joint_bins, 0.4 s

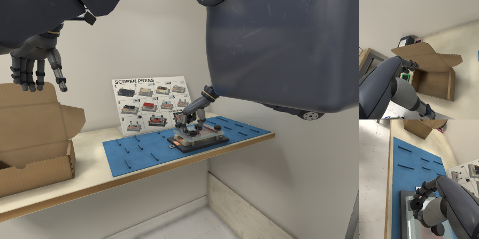R joints 23 28 -42 117 44 -75 -7, 427 -47 71, 0 0 -100, 50 87 0, 18, tips 10 31 123, 24 65 125, 6 64 124, -10 43 56, -22 42 51. L joints 31 60 -14 128 41 -111 65, 463 374 267, 0 0 -100, -81 -58 0, 96, tips 15 12 123, 21 -106 124, 4 -106 125, -13 -107 122, -28 -104 102. Torso joints 759. Camera -114 298 301, 85 -45 -27, -48 -88 -3

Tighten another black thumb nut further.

118 121 132 136 99 121 158 9 128 128 129 128 128 128 128 130 129 128 128 128 128 128 128 128 128 128 128 128 128 128 255 128 128 128 128 128 128 128 128 128 128 128 128 128 128 128 128
